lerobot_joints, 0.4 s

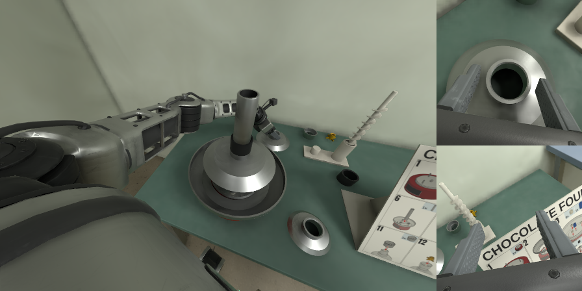R joints 109 63 -91 126 -131 80 75, 515 -263 364, 85 -15 -50, -17 -98 0, 63. L joints 72 20 -89 38 -64 36 -46, 694 137 50, 50 -50 -71, -70 -72 0, 68. Torso joints 338. Base. Head 35 45. Camera 107 47 494, 58 41 -71, 57 -82 0
{"right_j1.pos": 109.5, "right_j2.pos": 63.1, "right_j3.pos": -91.0, "right_j4.pos": 125.7, "right_j5.pos": -130.9, "right_j6.pos": 80.2, "right_j7.pos": 74.8, "right_grip.pos": 58, "left_j1.pos": 71.6, "left_j2.pos": 20.3, "left_j3.pos": -88.6, "left_j4.pos": 37.6, "left_j5.pos": -64.2, "left_j6.pos": 35.9, "left_j7.pos": -46.4, "left_grip.pos": 62, "t1.pos": 338.5, "forward.pos": 0.0, "left.pos": 0.0, "turn_left.pos": 0.0, "pan.pos": 35.1, "tilt.pos": 45.0}

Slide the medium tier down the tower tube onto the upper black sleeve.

{"right_j1.pos": 109.5, "right_j2.pos": 63.1, "right_j3.pos": -91.1, "right_j4.pos": 125.7, "right_j5.pos": -130.9, "right_j6.pos": 80.1, "right_j7.pos": 74.7, "right_grip.pos": 58, "left_j1.pos": 70.6, "left_j2.pos": 17.3, "left_j3.pos": -87.1, "left_j4.pos": 32.5, "left_j5.pos": -63.1, "left_j6.pos": 36.6, "left_j7.pos": -49.7, "left_grip.pos": 62, "t1.pos": 338.5, "forward.pos": 0.0, "left.pos": 0.0, "turn_left.pos": 0.0, "pan.pos": 35.0, "tilt.pos": 45.0}
